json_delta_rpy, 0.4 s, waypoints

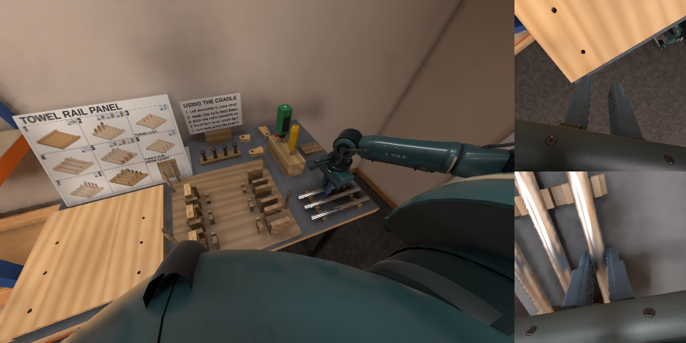R 372 -388 20, 0 0 -100, 100 1 0, 15. L 288 418 166, -1 1 -100, -71 -70 0, 20. Base. Head -20 48. Camera 104 -27 528, 63 -23 -74, -34 -94 0

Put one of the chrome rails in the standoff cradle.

{"right": {"position": {"x": 11.2, "y": 32.6, "z": 55.2}, "rotation": {"roll": 0.0, "pitch": -0.1, "yaw": 0.2}, "grip": 0.01}, "left": {"position": {"x": -0.1, "y": 0.1, "z": 0.0}}, "base": {"forward": 0.2, "left": 0.6, "turn_left": 0.0}}
